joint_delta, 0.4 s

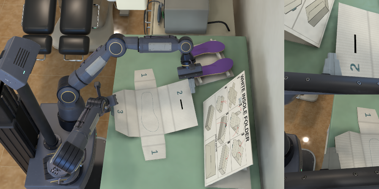R joints -10 22 52 121 -30 28 -23, 271 133 50, 13 62 -78, 95 14 27, 0. L joints 9 49 15 42 4 80 -86, 662 181 60, 17 -57 -80, -98 -14 -10, 0. Torso joints 270. Base. Camera 530 -840 1602, -6 54 -84, 100 3 -5

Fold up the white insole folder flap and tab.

R494499496503497498505501 L499502500491500506501512 B500500500
